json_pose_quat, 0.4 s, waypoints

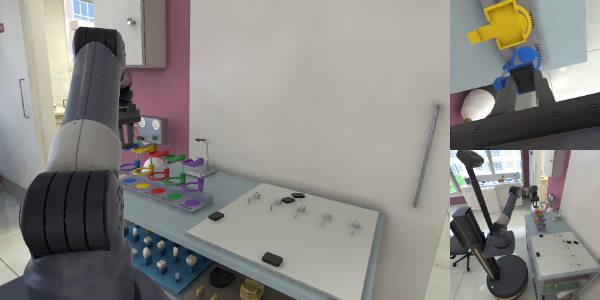R 479 454 160, 6 0 -100, -100 -1 -6, 29. Base. Camera -121 -366 383, 81 53 -24, 55 -83 4
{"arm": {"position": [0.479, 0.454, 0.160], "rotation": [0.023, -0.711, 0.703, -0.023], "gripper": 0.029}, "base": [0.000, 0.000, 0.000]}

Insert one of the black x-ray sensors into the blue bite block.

{"arm": {"position": [0.479, 0.454, 0.159], "rotation": [0.023, -0.711, 0.703, -0.022], "gripper": 0.044}}
